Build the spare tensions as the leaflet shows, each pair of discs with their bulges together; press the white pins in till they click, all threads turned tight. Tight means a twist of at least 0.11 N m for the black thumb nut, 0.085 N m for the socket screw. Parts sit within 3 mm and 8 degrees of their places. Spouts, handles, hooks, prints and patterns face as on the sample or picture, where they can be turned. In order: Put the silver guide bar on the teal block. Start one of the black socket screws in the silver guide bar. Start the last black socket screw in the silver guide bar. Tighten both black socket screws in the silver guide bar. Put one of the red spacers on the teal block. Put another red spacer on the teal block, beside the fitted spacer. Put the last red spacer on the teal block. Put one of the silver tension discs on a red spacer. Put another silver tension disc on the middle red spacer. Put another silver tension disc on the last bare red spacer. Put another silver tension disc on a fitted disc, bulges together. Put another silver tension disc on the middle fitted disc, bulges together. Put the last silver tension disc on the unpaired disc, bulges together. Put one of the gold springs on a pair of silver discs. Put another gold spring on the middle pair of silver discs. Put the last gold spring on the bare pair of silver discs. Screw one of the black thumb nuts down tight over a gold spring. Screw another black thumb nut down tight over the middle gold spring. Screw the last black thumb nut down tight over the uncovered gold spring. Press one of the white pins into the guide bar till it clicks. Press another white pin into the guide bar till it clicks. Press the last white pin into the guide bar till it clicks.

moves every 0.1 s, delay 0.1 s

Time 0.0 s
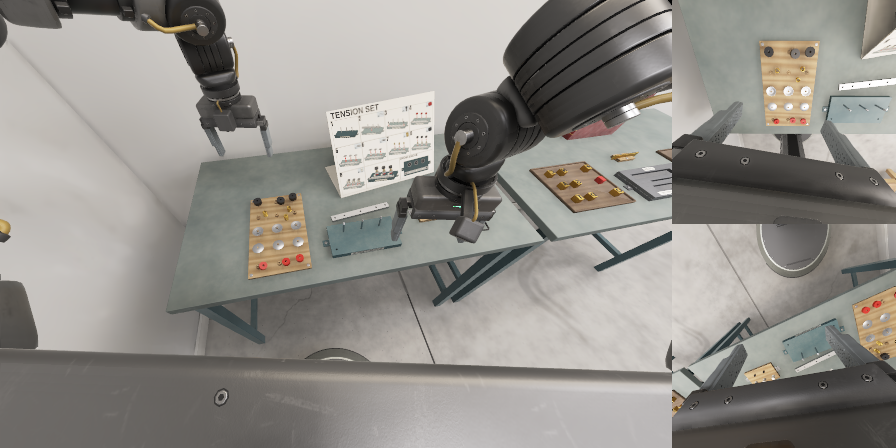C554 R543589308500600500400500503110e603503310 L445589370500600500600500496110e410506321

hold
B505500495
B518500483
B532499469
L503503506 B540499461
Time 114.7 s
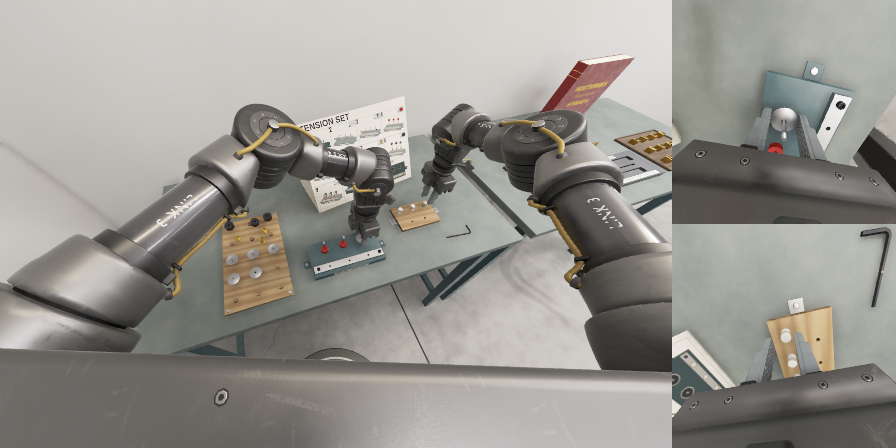C554 R583651388500600500530500405029e586558329 L522657349500600500529500404036e472556329

hold
hold
hold
L495495499
L488488496
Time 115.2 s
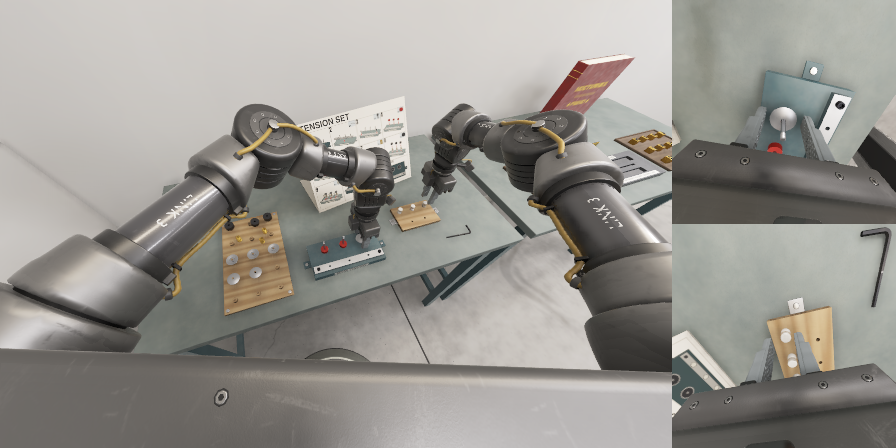C554 R583651388500600500530500405029e586558329 L522657349500600500529500404050e472556329

L476486492
L461491487
L452496484
L449498483e450490510
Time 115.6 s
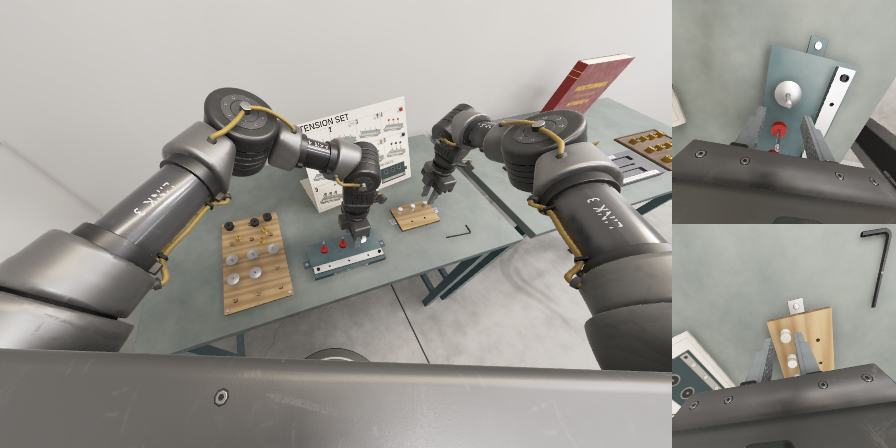C554 R583651388500600500530500405029e585558329 L512652346500600500529500404050e460551333

L449497483
L450497482500500500500
L450497482
L450497483
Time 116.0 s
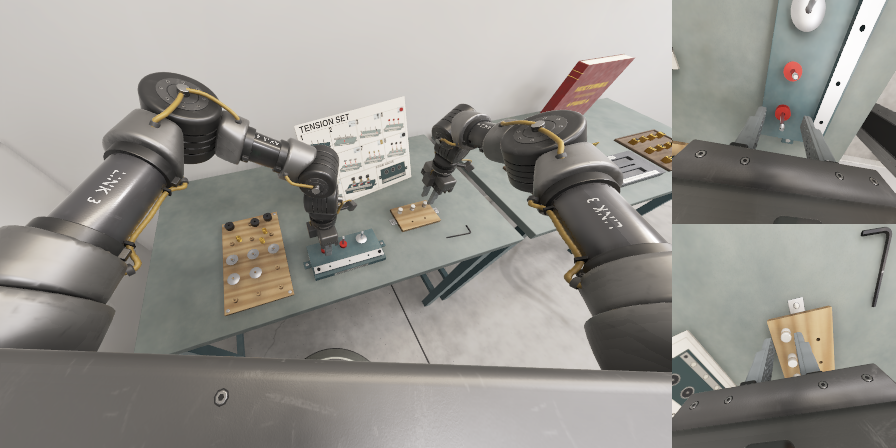C554 R583651388500600500530500405029e586558329 L491651339500600501529501404050e439548336

L449497483e455493495
L449498482e454492493
L450497482
L450496483
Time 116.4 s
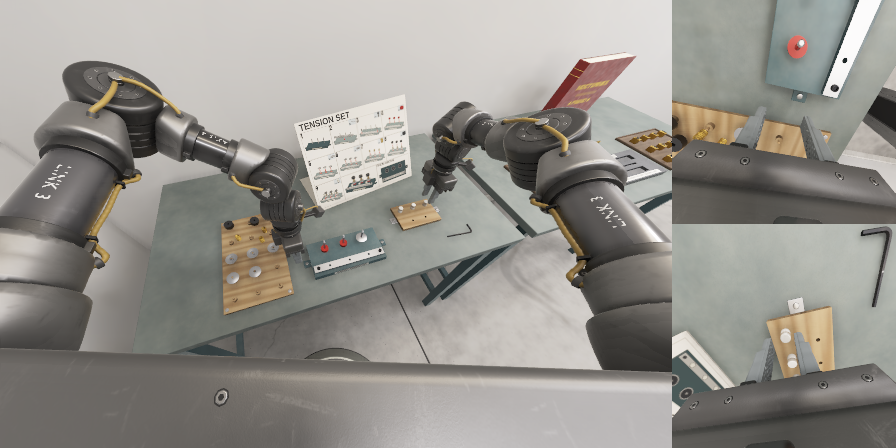C554 R583650388500600500530500405029e586558329 L469649331500600501529500404050e419544334

L449498483
L450497483
L459503486e456507481
L475512491e474518488
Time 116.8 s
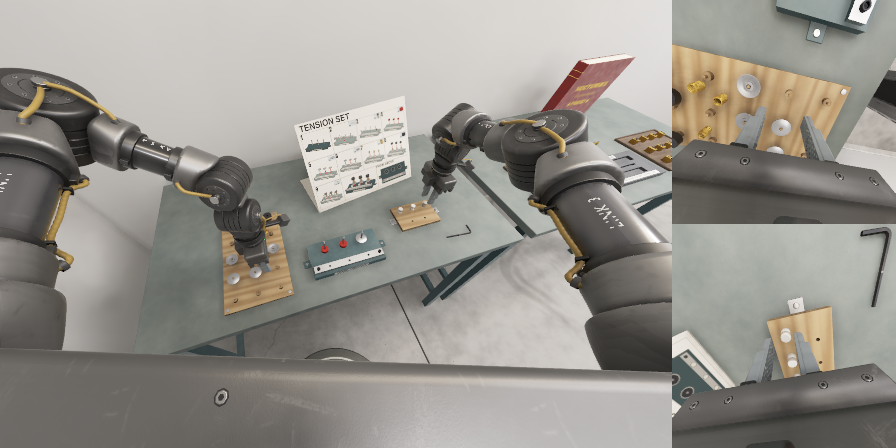C554 R583651388500600500530500405029e586558329 L448648324500600501529500404050e397544328

L489514496e489517495
L497508500
hold
hold
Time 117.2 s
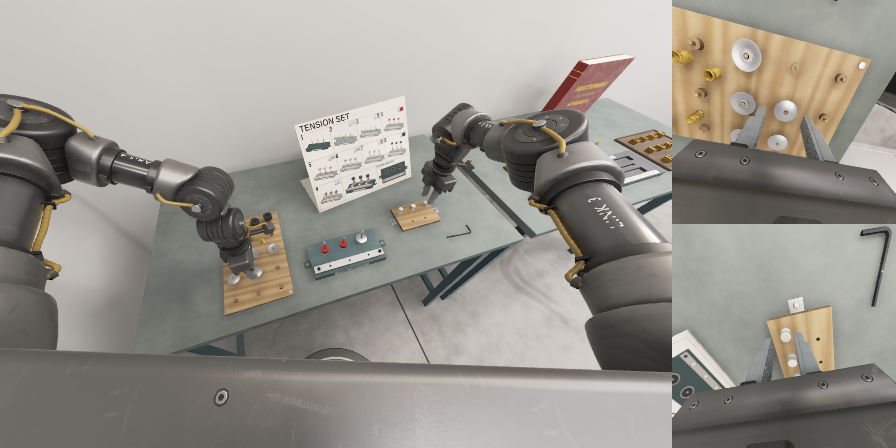C554 R583651388500600500530500405029e586558329 L441652322500600500529500404050e390549324

hold
L500500499
L500501499
L500508498
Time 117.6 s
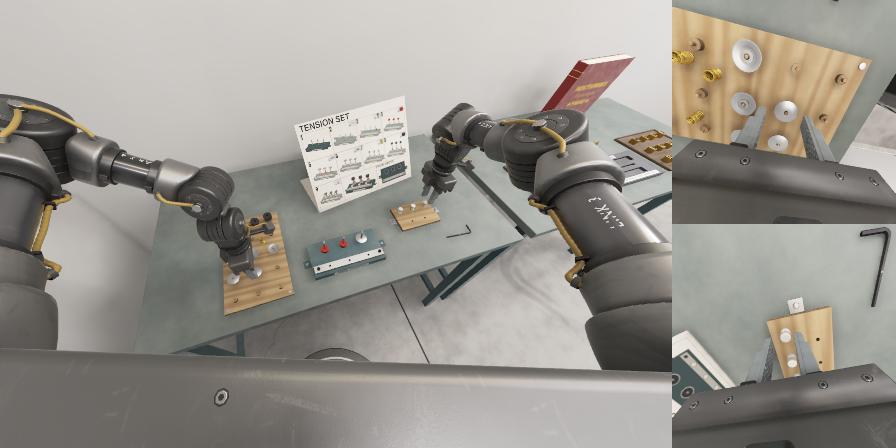C554 R583651388500600500530500405029e586558329 L441652322500600500529500404050e390549324

L500515496
L500517497
L500513499
L500507500
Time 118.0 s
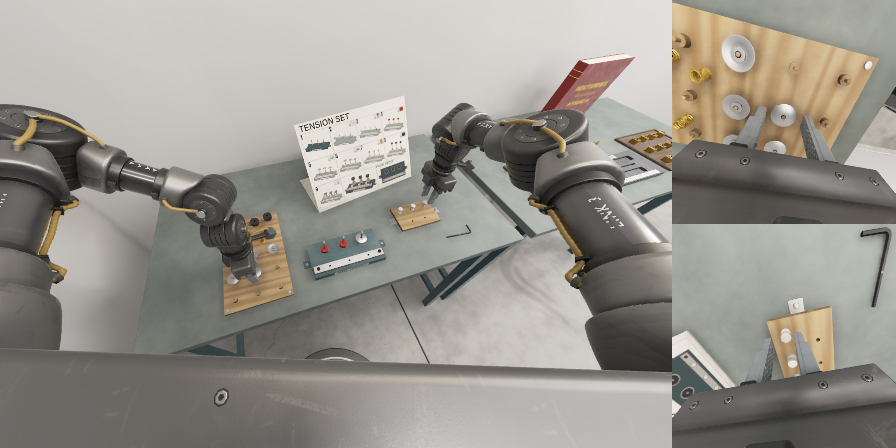C554 R583651388500600500530500405029e586558329 L441657321500600500529500404050e390554324

hold
L500500499
hold
hold
L500500500
